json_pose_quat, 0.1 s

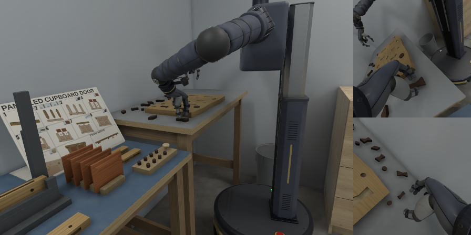R 470 -386 973, 0 0 -100, 100 0 0, 50, tips 15 14 124, 23 80 125, 6 79 125, -10 40 66, -21 39 60. L 372 238 873, -2 -6 -100, 31 95 -7, 26, tips 15 -26 124, 23 -67 126, 7 -67 126, -10 -40 66, -21 -39 60. Base. Camera 92 1173 1133, 30 -91 -27, -95 -30 -5
{"right": {"position": [0.470, -0.386, 0.973], "rotation": [0.001, -0.706, -0.708, -0.002], "gripper": 0.050, "thumb": [0.015, 0.014, 0.124], "index": [0.023, 0.080, 0.125], "middle": [0.006, 0.079, 0.125], "ring": [-0.010, 0.040, 0.066], "little": [-0.021, 0.039, 0.060]}, "left": {"position": [0.372, 0.238, 0.873], "rotation": [0.007, -0.156, -0.987, 0.033], "gripper": 0.026, "thumb": [0.015, -0.026, 0.124], "index": [0.023, -0.067, 0.126], "middle": [0.007, -0.067, 0.126], "ring": [-0.010, -0.040, 0.066], "little": [-0.021, -0.039, 0.060]}, "base": [0.000, 0.000, 0.000]}

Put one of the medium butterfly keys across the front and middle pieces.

{"right": {"position": [0.470, -0.385, 0.972], "thumb": [0.015, 0.015, 0.124], "middle": [0.006, 0.079, 0.126], "ring": [-0.010, 0.040, 0.067]}, "left": {"position": [0.372, 0.238, 0.859], "gripper": 0.018, "thumb": [0.015, -0.034, 0.122], "index": [0.023, -0.063, 0.124], "middle": [0.007, -0.063, 0.124], "ring": [-0.010, -0.040, 0.065], "little": [-0.021, -0.039, 0.059]}}
